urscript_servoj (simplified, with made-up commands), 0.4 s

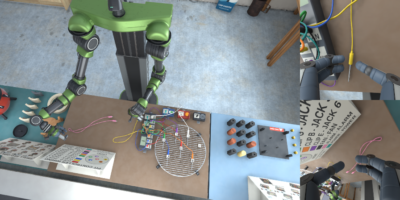R joints 32 30 71 59 -102 117, 587 -376 1005, -9 40 -91, -64 -73 -25, 22, tips 0 -20 129, 12 19 131, -12 19 131. L joints -17 -13 114 30 -100 95, 355 102 897, 5 17 -98, -30 -94 -18, 23, tips 0 21 130, 12 -19 131, -12 -19 130. Torso joints 734. Base. Camera 838 286 2389, -40 -6 -91, -14 99 0
right: servoj([0.5506, 0.5172, 1.2346, 1.0224, -1.7756, 2.0395])
right: rq_move(210)
right: set_thumb([0.000, -0.020, 0.129])
right: set_index([0.012, 0.019, 0.131])
right: set_middle([-0.012, 0.019, 0.131])
left: servoj([-0.3054, -0.2262, 1.9888, 0.5291, -1.7370, 1.6652])
left: rq_move(208)
left: set_thumb([0.000, 0.021, 0.130])
left: set_index([0.012, -0.019, 0.131])
left: set_middle([-0.012, -0.019, 0.130])
set_torso([0.734])
set_base([0.000, 0.000, 0.0000])

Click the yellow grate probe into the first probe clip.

right: rq_move(209)
right: set_index([0.012, 0.019, 0.130])
left: servoj([-0.3045, -0.2330, 1.9239, 0.5236, -1.6758, 1.6268])
left: rq_move(209)
set_base([0.000, 0.000, 0.0001])
